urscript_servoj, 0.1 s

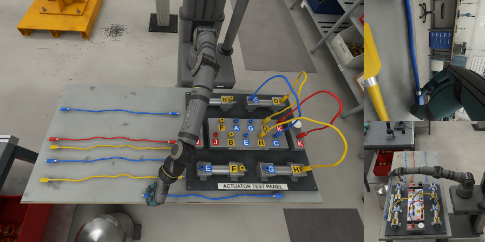R joints 3 67 -22 40 -20 29 -7, 723 -219 832, 4 -68 -73, 100 4 2, 12, tips 13 22 105, 12 56 105, 5 37 62. Torso joints 429. Base. Camera 754 -136 1482, -44 5 -89, 0 100 5
servoj([0.0537, 1.1737, -0.3759, 0.6909, -0.3451, 0.5039, -0.1135])
rq_move(217)
set_thumb([0.013, 0.022, 0.105])
set_index([0.012, 0.056, 0.105])
set_middle([0.005, 0.037, 0.062])
set_torso([0.429])
set_base([0.000, 0.000, 0.0000])

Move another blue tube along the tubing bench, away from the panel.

rq_move(241)
set_thumb([0.013, 0.028, 0.105])
set_index([0.012, 0.052, 0.105])
set_base([0.000, 0.000, -0.0001])
